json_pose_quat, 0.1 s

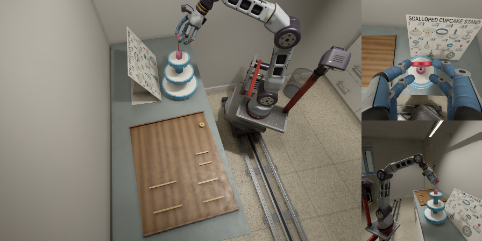R 460 -538 382, 33 -47 -82, -80 -60 3, 41, tips 18 -28 147, 18 29 147, -18 24 146, -18 -24 146. Base. Camera 1236 -211 1001, -46 -20 -87, -39 92 -1
{"arm": {"position": [0.460, -0.538, 0.382], "rotation": [0.147, 0.854, -0.423, 0.265], "gripper": 0.041, "thumb": [0.018, -0.028, 0.147], "index": [0.018, 0.029, 0.147], "middle": [-0.018, 0.024, 0.146], "ring": [-0.018, -0.024, 0.146]}, "base": [0.000, 0.000, 0.000]}

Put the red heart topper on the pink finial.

{"arm": {"position": [0.461, -0.537, 0.370], "rotation": [0.151, 0.854, -0.422, 0.265], "gripper": 0.026, "thumb": [0.018, -0.026, 0.147], "index": [0.018, 0.025, 0.146], "ring": [-0.018, -0.025, 0.146]}}
